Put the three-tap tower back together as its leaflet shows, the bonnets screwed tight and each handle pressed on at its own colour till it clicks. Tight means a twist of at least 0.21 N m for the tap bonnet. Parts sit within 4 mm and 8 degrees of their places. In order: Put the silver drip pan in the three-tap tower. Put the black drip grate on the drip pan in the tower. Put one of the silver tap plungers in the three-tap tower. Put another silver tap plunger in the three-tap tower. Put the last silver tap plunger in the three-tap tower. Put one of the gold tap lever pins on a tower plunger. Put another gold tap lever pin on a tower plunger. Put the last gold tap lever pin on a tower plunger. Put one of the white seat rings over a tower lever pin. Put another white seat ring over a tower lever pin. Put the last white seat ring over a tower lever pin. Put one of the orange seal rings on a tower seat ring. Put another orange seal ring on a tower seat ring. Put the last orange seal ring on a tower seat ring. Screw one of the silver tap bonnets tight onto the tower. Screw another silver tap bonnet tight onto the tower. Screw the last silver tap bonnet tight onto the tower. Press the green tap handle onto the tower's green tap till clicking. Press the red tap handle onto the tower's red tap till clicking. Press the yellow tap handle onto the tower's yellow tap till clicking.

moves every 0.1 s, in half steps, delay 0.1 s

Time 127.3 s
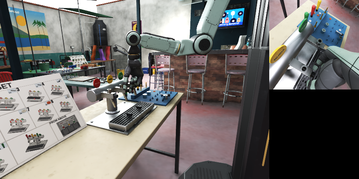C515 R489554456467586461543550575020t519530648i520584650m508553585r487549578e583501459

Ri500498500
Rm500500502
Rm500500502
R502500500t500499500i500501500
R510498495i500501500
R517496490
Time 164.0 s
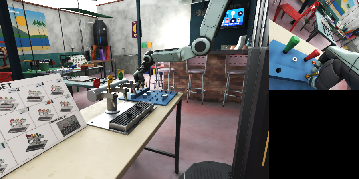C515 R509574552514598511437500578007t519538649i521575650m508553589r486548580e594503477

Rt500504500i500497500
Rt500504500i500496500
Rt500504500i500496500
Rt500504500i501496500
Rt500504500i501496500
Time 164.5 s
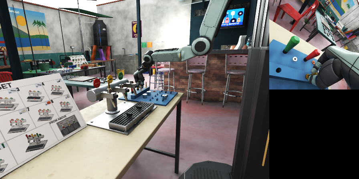C515 R509574552514598511437500578000t520544649i521570650m508553589r486548580e594503477

Rt500502499i500499499
Rt501506498i501494498m500499498r500500498
Rt501511496i501490496m500500496r500500496
Rt501512496i502488496m500500496
Rm500500496r500500496
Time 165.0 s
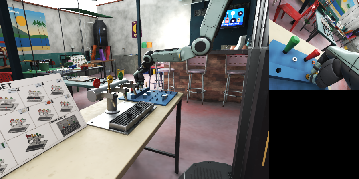C515 R509574552514598511437500578000t520547648i522568650m508553586r486548577e594503477

Rm500500496r500500497
Rm500500496r500500497
Rm500500496r500501497
R500494500
R500482500m500500497r500501497
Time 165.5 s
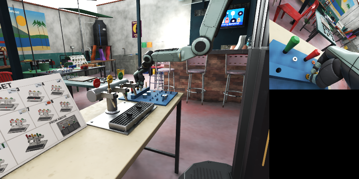C515 R509574552514598511437500578000t519547648i522568650m508553580r486549572e594503477

R500472500m500500497r500501497
R500466500
R500466500t502511496m500501498r500501498
R500470500
R500478500
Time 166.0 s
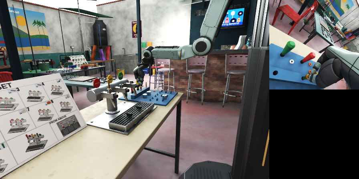C515 R509566552513598511437500578000t520547648i522568650m509554576r486551568e595503476

hold
hold
hold
hold
R494484477
R485468451
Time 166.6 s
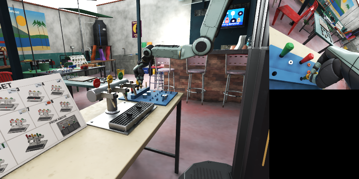C515 R509564552514598511437500578000t520547648i522568650m509554576r486551568e595503476

R479456432
R474450418500500502500
R471446412
R471446410
R471444410500500500500
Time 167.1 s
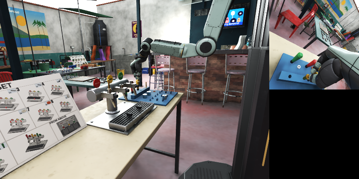C515 R503552533512599512437498578000t520547648i522568650m509554576r486551568e597504470

R471446408
R471448406
R468452405500500500500
R468458403
R468464401
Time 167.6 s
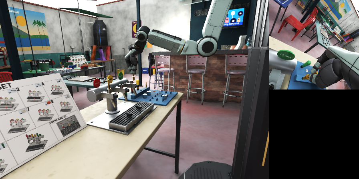C515 R495538508511598514437496578000t520547648i522568650m509554576r486551568e593504465

R466468399
R466474397
R466480397500500500500
R466484397
R468488405500498500500
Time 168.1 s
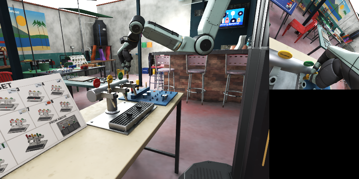C515 R487530480511598514437496578000t520547648i522568650m509554576r486551568e584501458

R474492416
R482500437
R488510461
R494516482
R498516496
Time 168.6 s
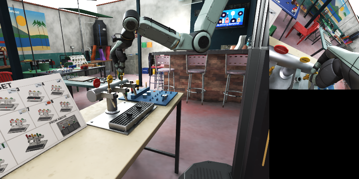C515 R480529460511598515437495577000t520547648i522568650m509554576r486551568e577498451

R500510502
hold
hold
hold
R500502498500500502500
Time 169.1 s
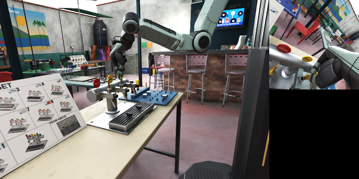C515 R480532459511598514437496577000t520547648i522568650m509554576r486551568e577498451

R500506496502500502500
R500510496504500502500
R498510496
R498508498502500502500
R500504500t503511497r500501499
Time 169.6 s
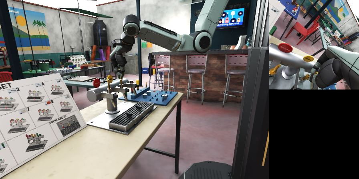C515 R480534459510598516437493577000t520547648i522568650m509554576r486551568e578498451

R502504502
R500502502
R500502502
R500504502
R500504500
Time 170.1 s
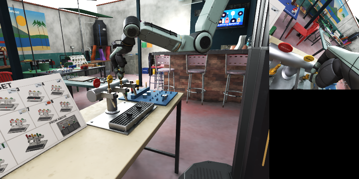C515 R480535459509598517437493577000t520547648i522568650m509554576r486552567e578498451

R500504500
R500506500
R500508500
R500512500
R500516500t500509497
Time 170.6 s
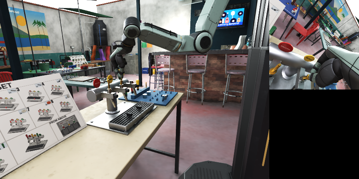C515 R480536459509598517437493577000t521550648i523565649m509554576r486552567e578498451

R500512500
R500510500t499497501i499504502m499499514r500497513
Rt499500501i499501502
R500502500i500499501
Rt499498500
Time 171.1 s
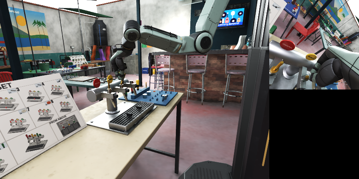C515 R480539459509598517437493577000t520549649i522567651m508553589r486549579e579499451

Rt500493500i500504500
Rt500490500i499508500
Rt500488500i498511500
Rt500491500i499509500
hold
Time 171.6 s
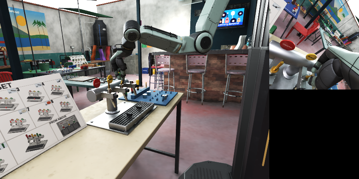C515 R480539459509598517437493577005t519539649i521573650m508553590r486549580e579499451

hold
Rt500499500
hold
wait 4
R502498504494500505500
R507498507489498509500
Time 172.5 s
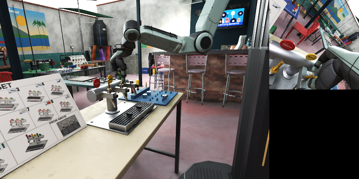C515 R480539459509598516437493577013t519534649i521578650m508553590r486549580e579499451

R511498513483496514500
R514496515477496516500
R514496517474496521500
R514498519472494521500
R514498517472494521500
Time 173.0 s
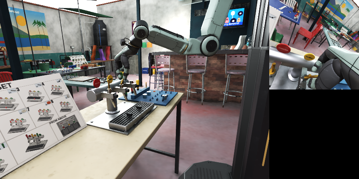C515 R482538462493600497435498576013t519534649i521578650m508553590r486549580e590503456

R514498515474496521500
R511498513478496518500
R509498513481496516500
R507498507489498509500
hold
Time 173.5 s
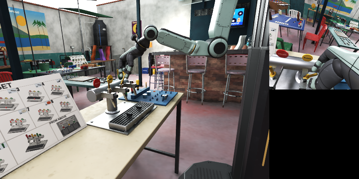C515 R484537465478594475431503573013t519534649i521578650m508553590r486549580e603506461

R500500500
hold
hold
hold
R502502502
hold
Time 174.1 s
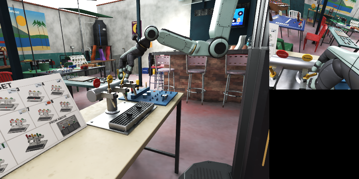C515 R485537465478594475431503573013t519534649i521578650m508553590r486549580e604506461

hold
hold
Rt500502500i500496500
Rt500505500i500494500
Ri500494500
Rt500504500i501494500
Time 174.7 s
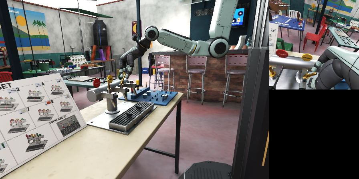C515 R485537465478594475431503573011t519535649i521576651m508553590r486549580e605506461

Rt500504500i501494500
Rt500504500i501494500
Rt500504500i501493500
Rt500504500
Rt500503499i500495498
